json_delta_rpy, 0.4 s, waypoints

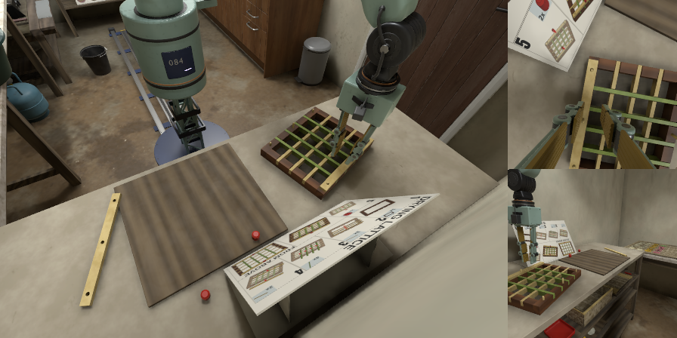R 838 272 106, 2 0 -100, -95 -33 -2, 36. Camera 1128 -228 680, -51 32 -80, 49 87 3

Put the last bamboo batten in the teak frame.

{"arm": {"position": {"x": -24.7, "y": -152.3, "z": -1.8}, "rotation": {"roll": 0.9, "pitch": 0.4, "yaw": 9.3}}}
